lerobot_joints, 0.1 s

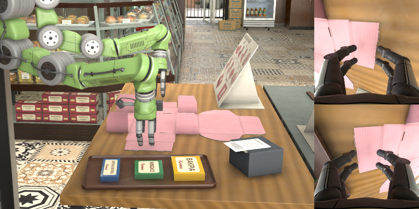R joints 21 0 66 36 148 138 22, 526 -282 47, 1 34 -94, 0 94 34, 48, tips 18 -32 147, 18 32 146, -18 32 146, -18 -31 147. L joints 21 2 61 40 75 -141 -51, 528 283 46, 0 -35 -94, 0 94 -35, 47, tips 18 32 147, 18 -32 147, -18 -32 147, -18 31 147. Torso joints 676. Base. Camera 651 -1790 571, -6 96 -27, 100 6 0
{"right_j1.pos": 21.2, "right_j2.pos": -0.5, "right_j3.pos": 65.9, "right_j4.pos": 36.4, "right_j5.pos": 147.7, "right_j6.pos": 137.7, "right_j7.pos": 22.0, "right_grip.pos": 38, "right_thumb_x.pos": 18.3, "right_thumb_y.pos": -31.8, "right_thumb_z.pos": 146.8, "right_index_x.pos": 18.4, "right_index_y.pos": 31.9, "right_index_z.pos": 146.1, "right_middle_x.pos": -18.4, "right_middle_y.pos": 31.9, "right_middle_z.pos": 146.1, "right_ring_x.pos": -18.4, "right_ring_y.pos": -31.5, "right_ring_z.pos": 146.5, "left_j1.pos": 21.1, "left_j2.pos": 2.2, "left_j3.pos": 60.6, "left_j4.pos": 40.3, "left_j5.pos": 74.8, "left_j6.pos": -141.2, "left_j7.pos": -50.7, "left_grip.pos": 38, "left_thumb_x.pos": 18.4, "left_thumb_y.pos": 31.9, "left_thumb_z.pos": 146.8, "left_index_x.pos": 18.4, "left_index_y.pos": -31.5, "left_index_z.pos": 146.8, "left_middle_x.pos": -18.4, "left_middle_y.pos": -31.7, "left_middle_z.pos": 146.8, "left_ring_x.pos": -18.4, "left_ring_y.pos": 31.4, "left_ring_z.pos": 146.7, "t1.pos": 676.2, "forward.pos": 0.0, "left.pos": 0.0, "turn_left.pos": 0.0}

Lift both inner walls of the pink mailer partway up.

{"right_j1.pos": 21.0, "right_j2.pos": -0.1, "right_j3.pos": 65.5, "right_j4.pos": 36.4, "right_j5.pos": 147.9, "right_j6.pos": 137.4, "right_j7.pos": 22.3, "right_grip.pos": 38, "right_thumb_x.pos": 18.3, "right_thumb_y.pos": -31.3, "right_thumb_z.pos": 146.0, "right_index_x.pos": 18.4, "right_index_y.pos": 32.2, "right_index_z.pos": 146.2, "right_middle_x.pos": -18.4, "right_middle_y.pos": 32.2, "right_middle_z.pos": 146.2, "right_ring_x.pos": -18.4, "right_ring_y.pos": -31.3, "right_ring_z.pos": 146.8, "left_j1.pos": 21.0, "left_j2.pos": 2.5, "left_j3.pos": 60.1, "left_j4.pos": 40.4, "left_j5.pos": 74.5, "left_j6.pos": -140.8, "left_j7.pos": -51.0, "left_grip.pos": 38, "left_thumb_x.pos": 18.4, "left_thumb_y.pos": 31.5, "left_thumb_z.pos": 147.1, "left_index_x.pos": 18.4, "left_index_y.pos": -31.4, "left_index_z.pos": 146.4, "left_middle_x.pos": -18.4, "left_middle_y.pos": -31.9, "left_middle_z.pos": 147.1, "left_ring_x.pos": -18.4, "left_ring_y.pos": 31.6, "left_ring_z.pos": 146.7, "t1.pos": 676.2, "forward.pos": 0.1, "left.pos": 0.2, "turn_left.pos": 0.0}
